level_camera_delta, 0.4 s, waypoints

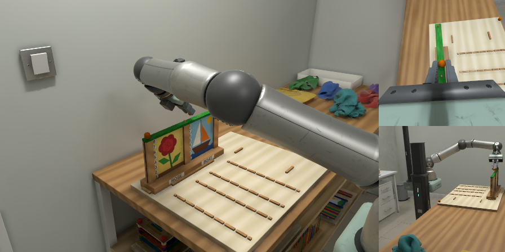R -9 356 939, 48 71 51, 73 0 -69, 16. Base. Camera 593, -1 40 92, 100 2 0

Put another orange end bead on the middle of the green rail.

R490501496501499499484 B500500500
